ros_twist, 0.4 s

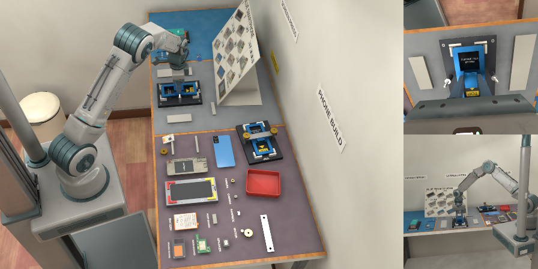R 509 365 51, -1 0 -100, 23 97 0, 30. Base. Camera 183 -794 1238, 22 58 -78, 94 -35 0

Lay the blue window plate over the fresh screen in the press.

twist: {linear: {x: 0.001, y: 0.001, z: -0.011}, angular: {x: 0.00, y: 0.00, z: 0.00}}
gripper: {position: 0.024}
cmd_vel: {linear: {x: 0.000, y: 0.000}, angular: {z: 0.000}}
